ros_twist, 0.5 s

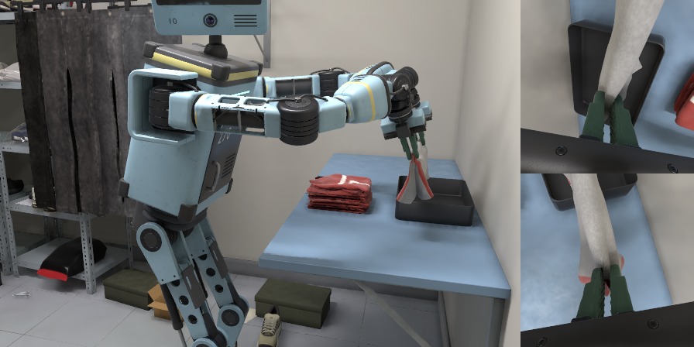R 631 34 1081, 31 30 -90, 95 -10 30, 9. L 652 229 1083, 31 27 -91, -95 11 -29, 8. Base. Camera 611 -1351 1361, -29 93 -25, 96 29 0

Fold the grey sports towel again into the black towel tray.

right_twist: {linear: {x: 0.042, y: 0.030, z: -0.001}, angular: {x: -0.01, y: -0.10, z: 0.22}}
right_gripper: {position: 0.005}
left_twist: {linear: {x: -0.003, y: 0.033, z: 0.000}, angular: {x: -0.01, y: -0.10, z: 0.22}}
left_gripper: {position: 0.004}
cmd_vel: {linear: {x: 0.000, y: 0.000}, angular: {z: 0.000}}
